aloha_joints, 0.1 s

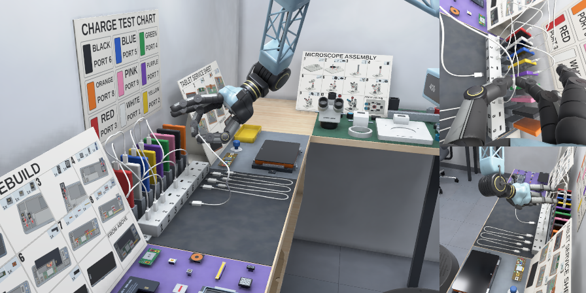R joints -20 62 -46 119 -51 -79 76, 775 -35 186, 69 47 -54, 71 -29 65, 0, tips 0 -11 174, 30 95 176, 0 12 176, -30 98 175. Torso joints 596. Base. Camera 640 1054 574, 7 -93 -36, -100 -8 1
[-0.353, 1.075, -0.799, 2.070, -0.887, -1.385, 1.322, 0.00, 0.000, -0.011, 0.174, 0.030, 0.095, 0.176, 0.000, 0.012, 0.176, -0.030, 0.098, 0.175, 0.596, 0.000, 0.000, 0.000]

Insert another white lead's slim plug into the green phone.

[-0.333, 1.047, -0.738, 2.110, -0.771, -1.364, 1.419, 0.00, 0.000, 0.010, 0.163, 0.030, 0.095, 0.176, 0.000, -0.019, 0.158, -0.030, 0.098, 0.175, 0.596, 0.000, 0.000, 0.000]
